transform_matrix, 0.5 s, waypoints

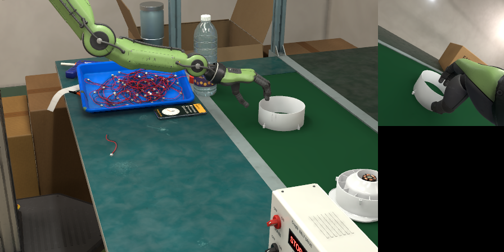R 693 -335 72, 47 -7 -88, 84 -24 48, 50, tips 15 14 124, 21 79 125, 4 79 126, -12 80 122. Camera 25 -1896 781, 25 87 -43, 96 -28 0
matrix: 0.249 0.844 0.475 0.693 0.967 -0.243 -0.074 -0.335 0.053 0.477 -0.877 0.072; gripper: 0.050; thumb: 0.015 0.014 0.124; index: 0.021 0.079 0.125; middle: 0.004 0.079 0.126; ring: -0.012 0.080 0.122

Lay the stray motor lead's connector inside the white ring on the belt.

matrix: 0.247 0.845 0.474 0.693 0.967 -0.242 -0.073 -0.336 0.053 0.476 -0.878 0.090; index: 0.021 0.080 0.125; middle: 0.004 0.080 0.125
